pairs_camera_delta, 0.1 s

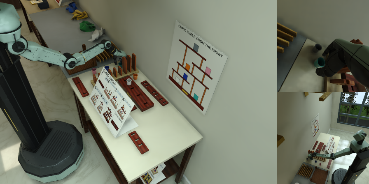R -159 -262 2023, -4 70 72, 94 -21 25, 38, tips 19 16 149, 19 95 150, 8 52 89, -14 48 80. Base. Camera 2111, 4 -70 -72

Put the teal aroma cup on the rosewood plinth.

position x=+0 y=+12 z=+13 rotation rx=+0.1 ry=+0.1 rz=+0.0 grip=-14 thumb thumb_x=+0 thumb_y=+11 thumb_z=+0 index index_x=+0 index_y=-11 index_z=+0 middle middle_x=+0 middle_y=+0 middle_z=+0 ring ring_x=+0 ring_y=+0 ring_z=+0 | base forward=+0 left=+0 turn_left=+0.0
